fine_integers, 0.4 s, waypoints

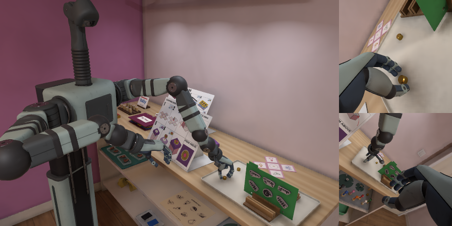R 440 -43 237, 22 26 -94, 61 72 34, 25, tips 13 21 104, 18 58 105, 3 58 105, -10 58 102. L 586 302 22, 1 0 -100, -64 -77 0, 29, tips 13 -19 104, 20 -60 105, 5 -60 106, -8 -34 56. Base. Camera 826 -691 690, -45 83 -34, 88 48 0
43982,-4297,23743,10219,28057,4911,2471,1276,2071,10444,1759,5778,10508,313,5826,10499,-1023,5835,10237,58583,30219,2184,-29522,10686,-99,2860,1261,-1875,10448,1973,-5987,10507,522,-6001,10556,-848,-3409,5571,0,0,0

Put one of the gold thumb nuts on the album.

43958,-4315,23761,10208,28044,4914,2523,1308,2124,10470,1762,5839,10505,315,5834,10498,-1018,5774,10232,58582,30197,1565,-29524,10691,-67,2901,1276,-1880,10454,1965,-6014,10508,520,-6019,10561,-773,-3407,5525,-10,-4,-1
